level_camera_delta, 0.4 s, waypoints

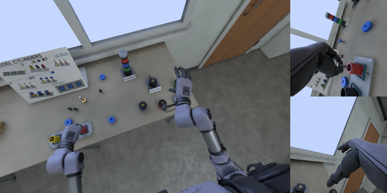R 150 561 313, -12 68 72, 24 -68 69, 96, tips 15 -12 123, 26 105 124, 5 106 125, -16 106 122, -40 102 103. L -399 740 89, -41 84 36, -34 22 -91, 0, tips 14 -35 124, 21 -53 125, 5 -45 63, -12 -43 56, -28 -40 51. Base. Camera 1685, 0 93 36, 100 0 0

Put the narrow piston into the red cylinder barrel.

R500500500 L500512500t504488496i499509496m500501501r500500500l500500500 B500500500
